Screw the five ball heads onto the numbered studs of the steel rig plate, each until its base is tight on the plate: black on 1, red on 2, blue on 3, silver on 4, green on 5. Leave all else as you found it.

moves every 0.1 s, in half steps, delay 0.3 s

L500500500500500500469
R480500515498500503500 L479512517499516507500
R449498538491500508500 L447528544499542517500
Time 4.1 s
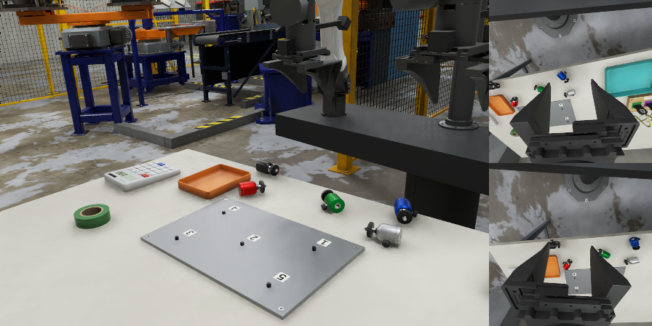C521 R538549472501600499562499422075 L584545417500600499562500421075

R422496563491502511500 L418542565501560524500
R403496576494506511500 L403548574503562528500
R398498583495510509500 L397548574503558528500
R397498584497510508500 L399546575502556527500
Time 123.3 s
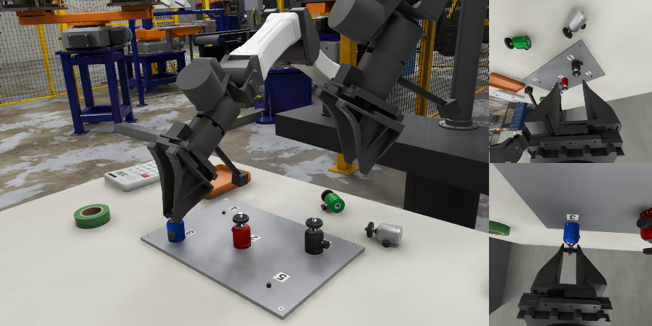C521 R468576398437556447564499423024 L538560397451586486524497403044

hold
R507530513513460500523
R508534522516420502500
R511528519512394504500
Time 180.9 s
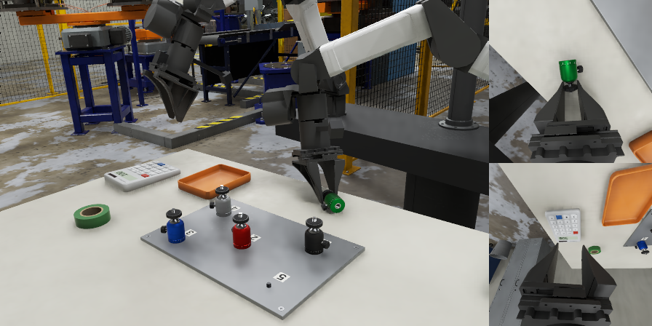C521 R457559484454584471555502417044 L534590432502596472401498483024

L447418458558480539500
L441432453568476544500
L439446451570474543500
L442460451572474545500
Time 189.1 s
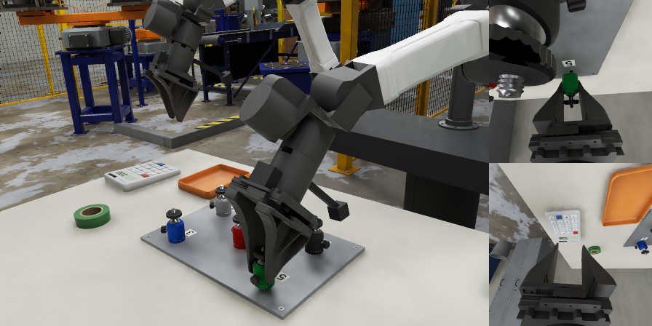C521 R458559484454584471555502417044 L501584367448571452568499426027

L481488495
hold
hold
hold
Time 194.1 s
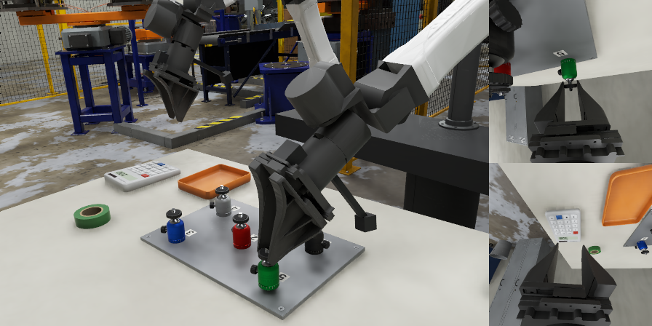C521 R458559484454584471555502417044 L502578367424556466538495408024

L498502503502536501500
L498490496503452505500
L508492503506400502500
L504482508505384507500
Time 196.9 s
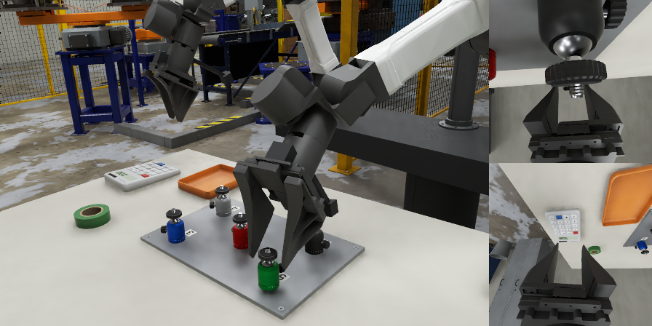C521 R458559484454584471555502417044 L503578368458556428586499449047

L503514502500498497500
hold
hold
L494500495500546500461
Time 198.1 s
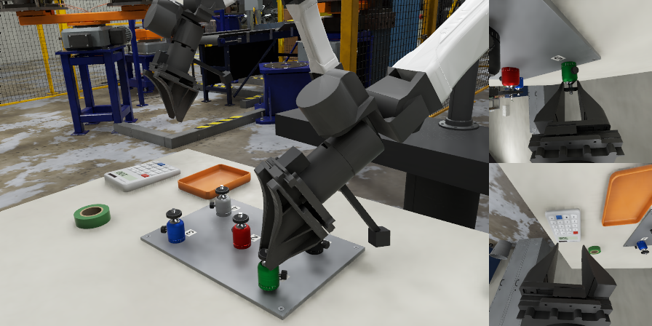C521 R458559484454584471555502417044 L502579368421556474528496404024

L501482496502448504500
L510486503504398501500
L504482508503384505500
L502488507502382507500
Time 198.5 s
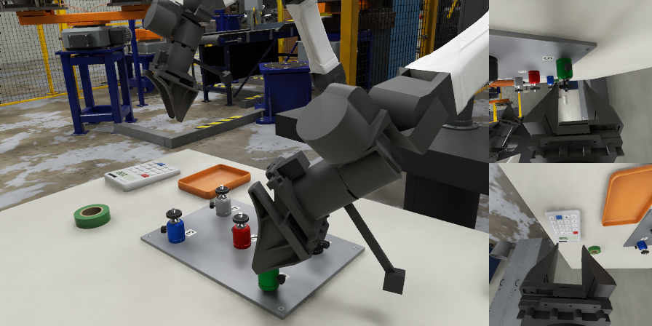C521 R458559484454584471555502417044 L500578368421556524467494406047

L506498502501380506500
L505496497499380504500
L500496497498386506461
L496492499498454506500
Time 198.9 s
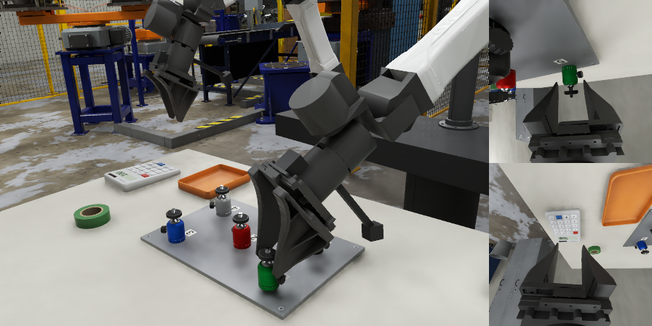C521 R458559484454584471555502417044 L503580369429557459548497413047

L497490500499544502500
L495492506498604499500
R501492498 L494492508497622498500
L498504509498624496500
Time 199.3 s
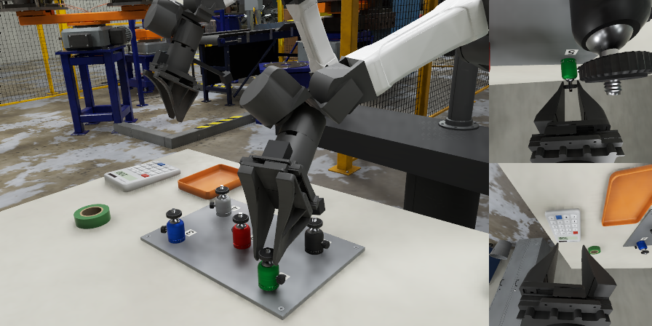C521 R458559484454584471555502417044 L503577367457554428585499448024

L504518508499622492500
L505518507499620492500
L505514504498616493524
L506504502498552496500
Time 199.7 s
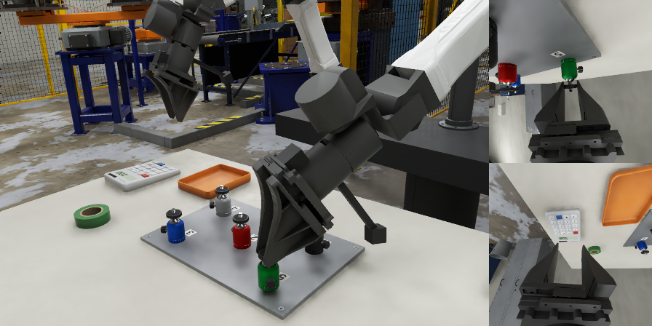C521 R458559484454584471555502417044 L501578367419555480522496402024

L506492499500468500500
L512492502504408501500
L506484505503386505500
L501482506502380507500
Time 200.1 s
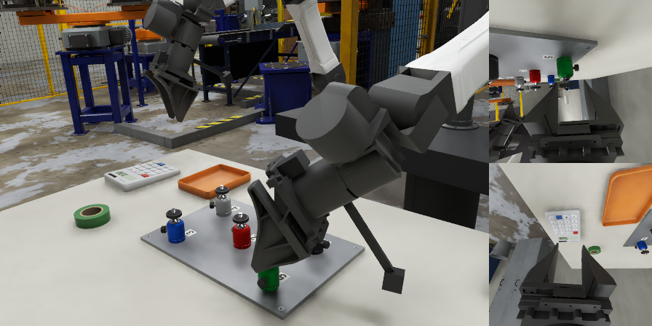C521 R458559484454584471555502417044 L500578368421556525466494406048

L502490501501380506500
L504492498498380506500
L500494497498380506500
L496492499498432506460
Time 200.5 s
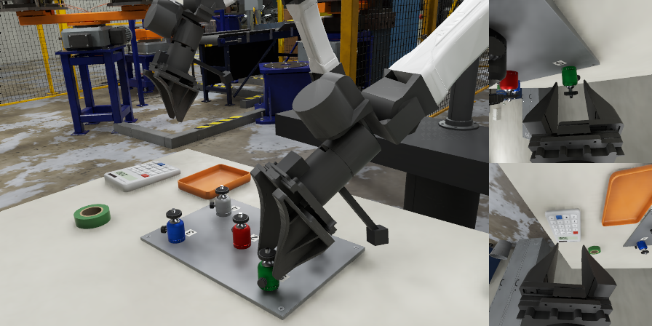C521 R458559484454584471555502417044 L503581369427558463543497410048

L496490499498520503500
L502494501498588496500
L493494505498618499500
L497502508500624497500
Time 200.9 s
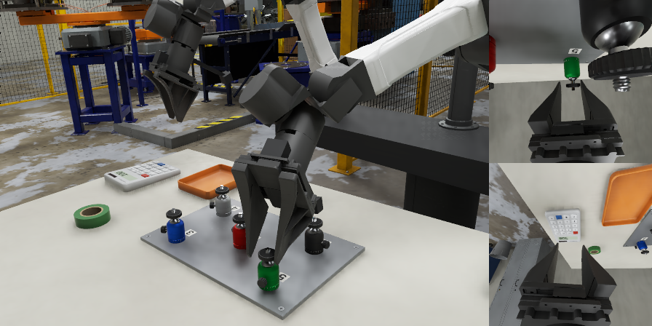C521 R458559484454584471555502417044 L503577367459554426587498451026

L501516508499622494500
L504522508501622493500
L502518504499622492500
L503508502499574494523
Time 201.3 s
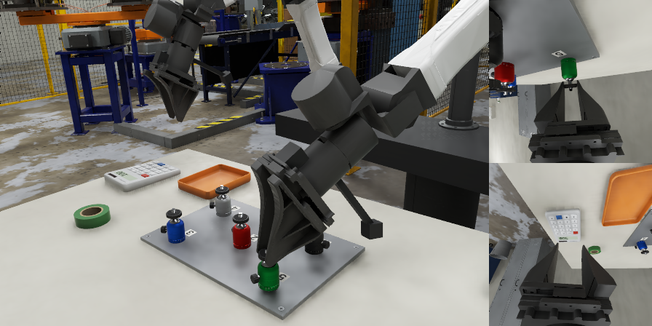C521 R458559484454584471555502417044 L502578367420555475528496404024

L503496500502488501500
L503488492502416504500
L507482498502386507500
L500476500501380508500
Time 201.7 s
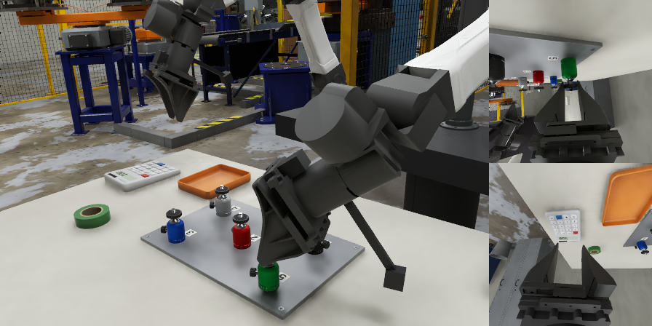C521 R458559484454584471555502417044 L501579369422557525466495406035

L502486501501380506500
L504494498501380506500
L501494498498380506500
L499498502496398505500
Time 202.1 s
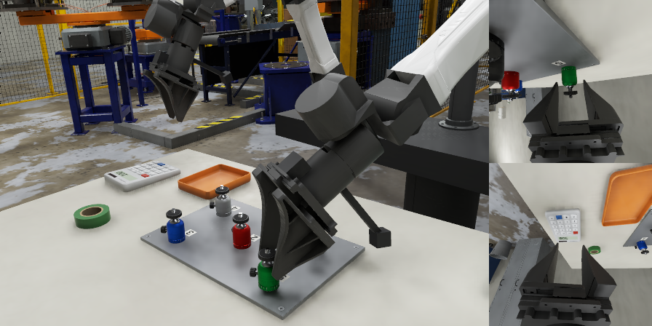C521 R458559484454584471555502417044 L503581369426558466540497408047

L503508505497440500500
hold
hold
hold
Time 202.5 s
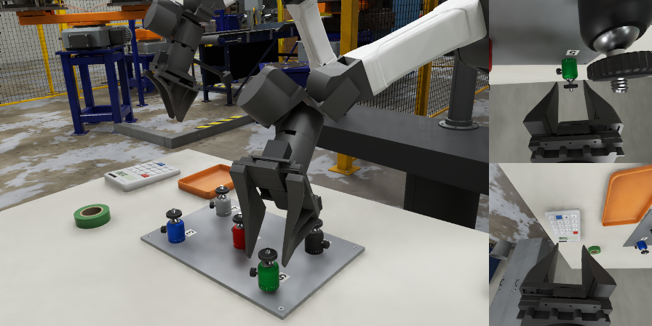C521 R458559484454584471555502417044 L503577367466555423591500459047

L495500496500546500461
L492488494499592502500
L504480495497618498500
L493484505498624499500
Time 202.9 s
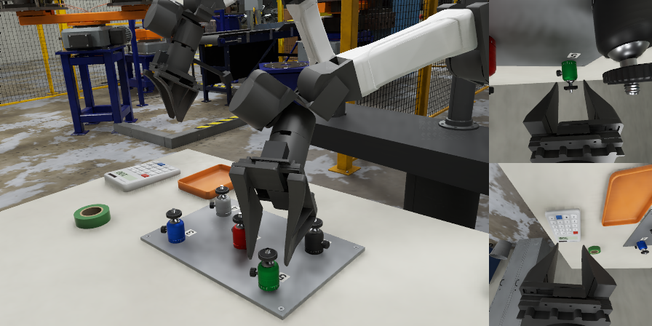C521 R458559484454584471555502417044 L503578368468555423592499461047

L498498506498622499500
L499510507501622496500
L501510506499622494500
L502504504499606494523
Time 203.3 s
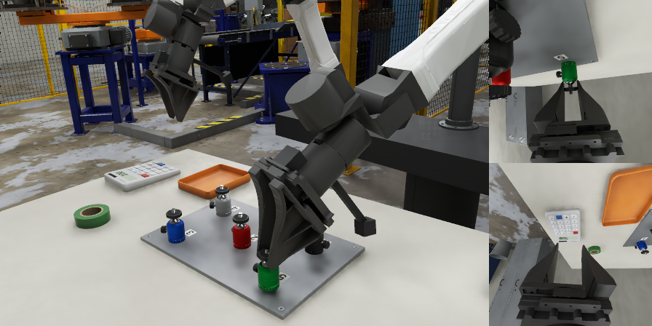C521 R458559484454584471555502417044 L502579367428556459547497412024

L502490501500532500500
L501480496502448504500
L509484502505398504500
L504480508502384507500
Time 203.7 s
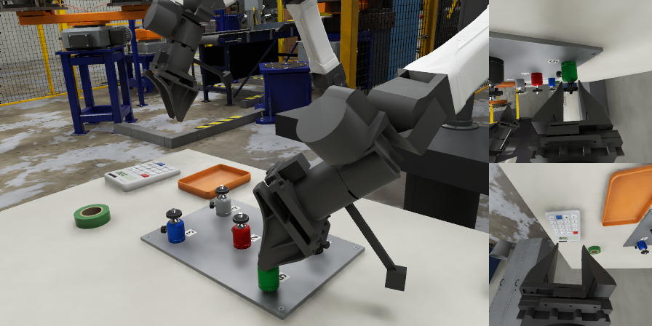C521 R458559484454584471555502417044 L501579369422557526465495407039

L502488507502382507500
L504498501502382504500
L505498497499382504500
L500498497496388505461
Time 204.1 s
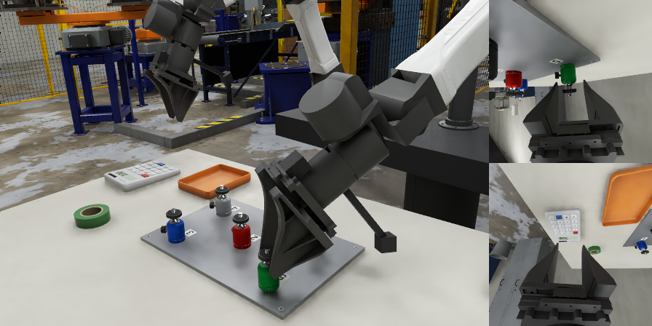C521 R458559484454584471555502417044 L503580368423557473531496405047

L497494500498456503500
L496488502499544502500
L495490506498604499500
R501492498 L495490509497622498500
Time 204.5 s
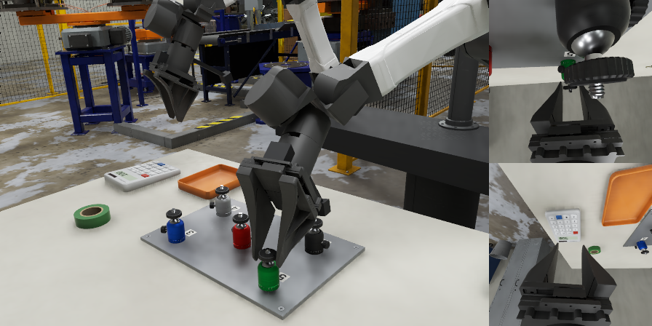C521 R458559484454584471555502417044 L503578368457555429585499448031

L498502509498624496500
L503516510501622493500
L505516507499622492500
L505512504498614493523
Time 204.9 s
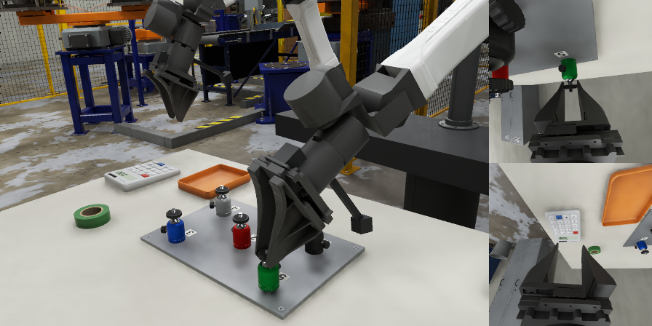C521 R458559484454584471555502417044 L502578367429555456551497414024

L504500501500550497500
L506490499502462501500
L512492502504404501500
L507484508503386505500
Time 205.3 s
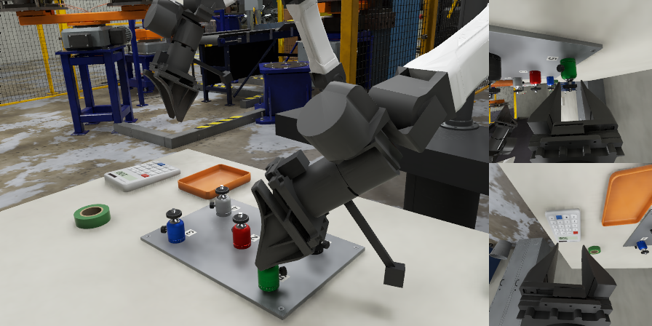C521 R458559484454584471555502417044 L501579368421556526465494406046

L502484507502384507500
L503494502501380506500
L504494498499378504500
L500494497498382506461
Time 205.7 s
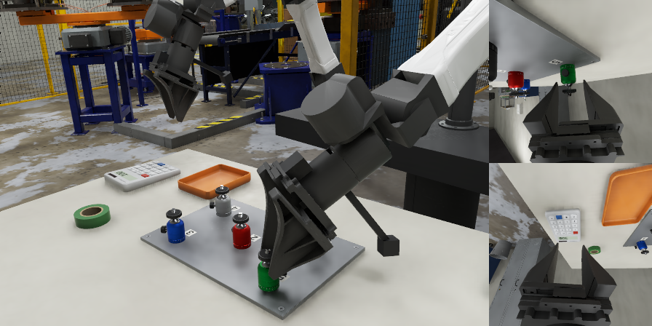C521 R458559484454584471555502417044 L503580368421557477526496403047

L496492499498440506500
L497490500498528503500
L495490506498594499500
L495492506497620498500
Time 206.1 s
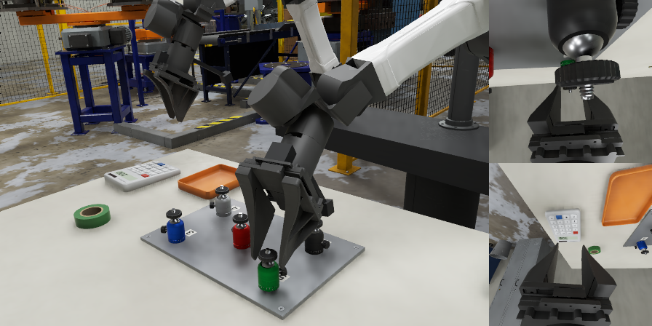C521 R458559484454584471555502417044 L503578367459555427587499451027

L497500508498624496500
L501516508499624492500
L505518507499622492500
L503516502498622493523
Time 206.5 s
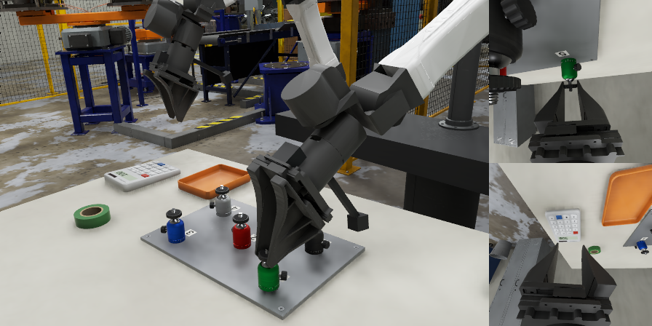C521 R458559484454584471555502417044 L502578367431554453555498417024

L504504501498564496500
L506494499500478500500
L512492502503414500500
L508486506503388505500
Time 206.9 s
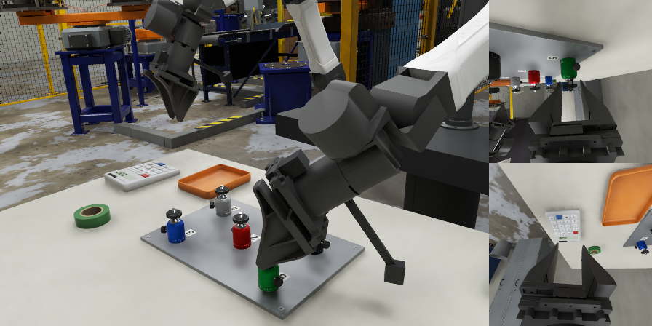C521 R458559484454584471555502417044 L501579369421556525467494406045

L501482506502382507500
L503490502501382506500
L504494498499382504500
L500494497498382506500
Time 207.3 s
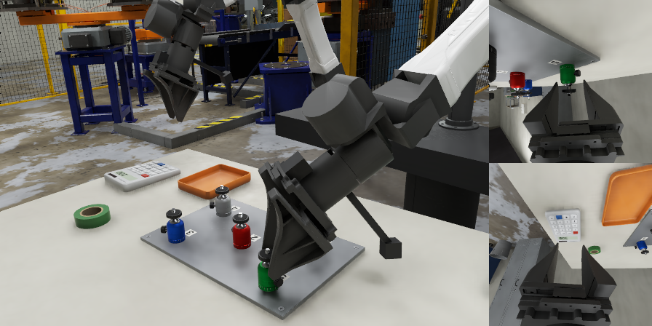C521 R458559484454584471555502417044 L503581368421557479523496403047

L499500502498402506500
L503508505497444500500
L507518511
hold
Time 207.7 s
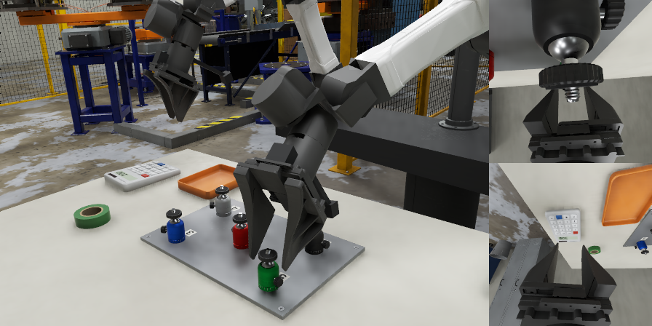C521 R458559484454584471555502417044 L503579368452556433581498441047

hold
L497506498500546497461
L495494493498592499500
L499488502500620500500
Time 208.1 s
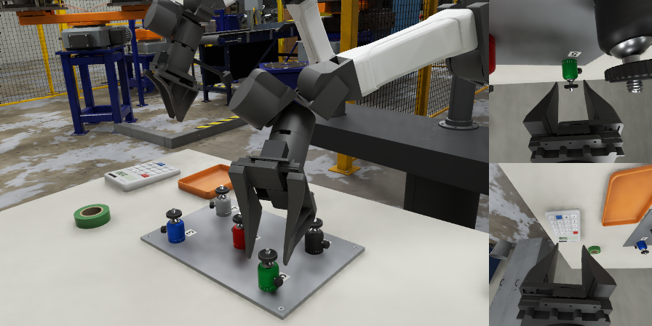C521 R458559484454584471555502417044 L503578368469555422593499462047

L495486506500620500500
L497500508501622498500
L501514508502620494500
L502512507502620494500
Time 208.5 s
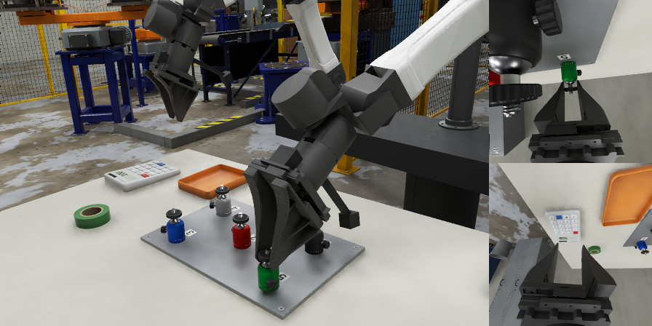C521 R458559484454584471555502417044 L502579367432555452556496417024

L503506505502606494523
L503494502501534498500
L502484497503448502500
L510486503505398504500
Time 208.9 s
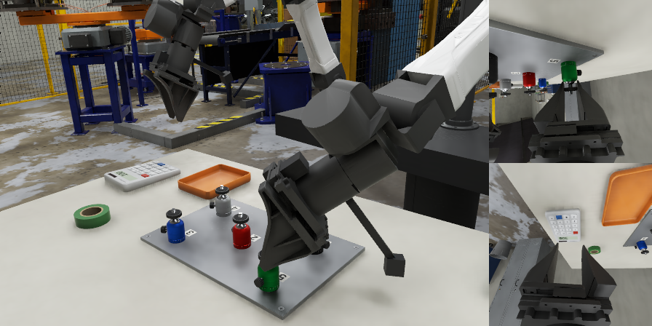C521 R458559484454584471555502417044 L501580369419557516477494403024

L505482509505384507500
L502486507502382507500
L503496502501382506500
L504496498499380504500
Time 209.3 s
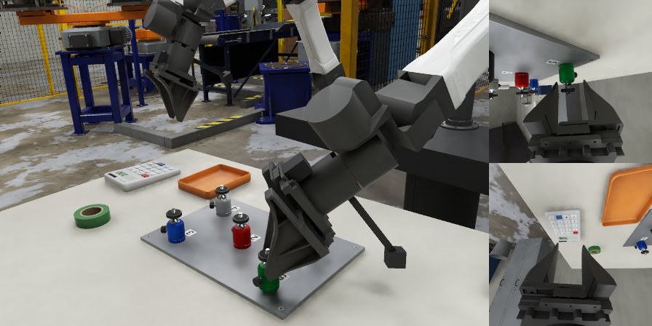C521 R458559484454584471555502417044 L502580368419557489510496401047

L500496497498386503461
L497490498498456503500
L497488500498544503500
L493492505500604500500
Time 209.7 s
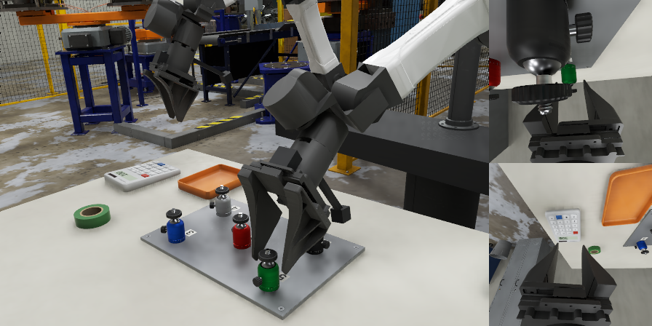C521 R458559484454584471555502417044 L504580368451556433580498440047

R501492498 L495494506498620499500
L498504509500620497500
L504518508502622494500
L505520507502622491500
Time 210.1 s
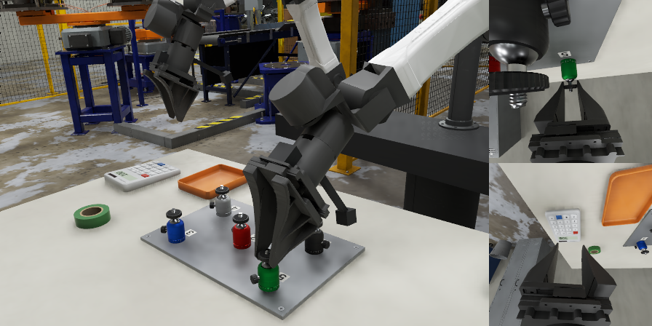C521 R458559484454584471555502417044 L503578367439554443567497426024

L505516504501614493523
L506504502501546496500
L504492501502458501500
L509490505504400501500
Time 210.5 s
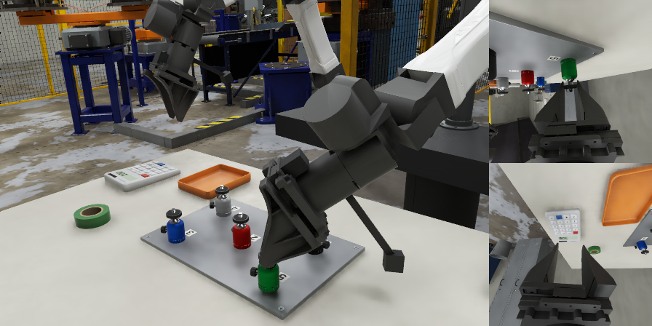C521 R458559484454584471555502417044 L501579368419556514480494402024

L505482509505384507500
L499482507502382507500
L503494502501382506500
L502494497498380506500
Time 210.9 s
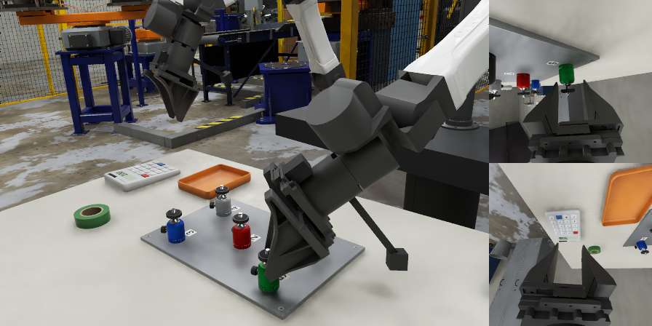C521 R458559484454584471555502417044 L502581368419558491508496400047

L498496496498382506461
L496492499498446506500
L497488500498534503500
L506496502497596495500
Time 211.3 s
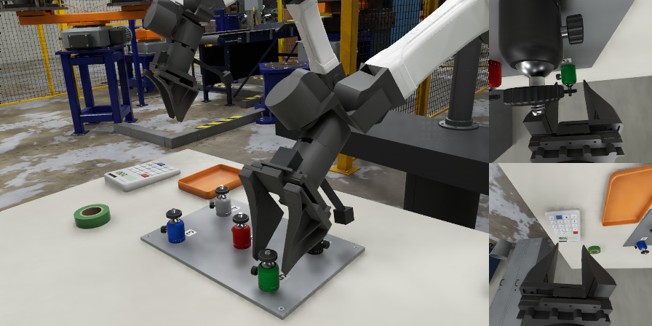C521 R458559484454584471555502417044 L504580368449556435578498438047

L504490495495616496500
L498490493497620498500
L495498503501622498500
L493500505501620498500
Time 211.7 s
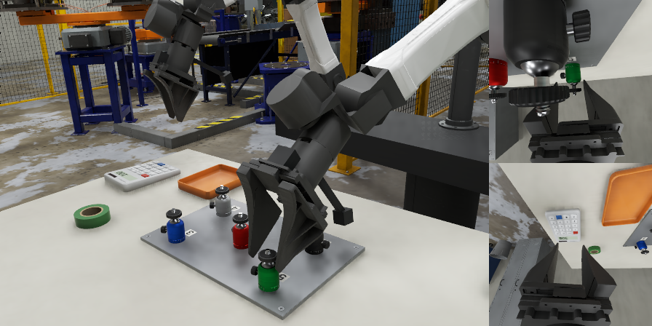C521 R458559484454584471555502417044 L503580368435556449560497420036

L493496502501620498520
L495486503500558503500
L496476502502472507500
L508486506505410504500
